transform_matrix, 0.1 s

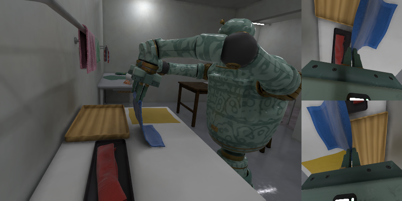R 587 -90 218, 27 4 -96, 96 1 27, 5. L 588 68 216, 27 -5 -96, -96 -1 -27, 5. Base. Camera 693 702 386, -23 -94 -26, -97 22 6
right matrix: -0.018 0.962 0.272 0.587 0.999 0.007 0.042 -0.090 0.038 0.273 -0.961 0.218; gripper: 0.005
left matrix: 0.000 -0.964 0.267 0.588 -0.999 -0.012 -0.045 0.068 0.047 -0.267 -0.963 0.216; gripper: 0.005
base: 0.000 0.000 0.000

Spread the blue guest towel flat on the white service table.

right matrix: -0.018 0.952 0.305 0.593 0.999 0.005 0.043 -0.091 0.039 0.305 -0.951 0.239; gripper: 0.006
left matrix: -0.002 -0.955 0.297 0.593 -0.999 -0.012 -0.044 0.068 0.045 -0.297 -0.954 0.237; gripper: 0.007
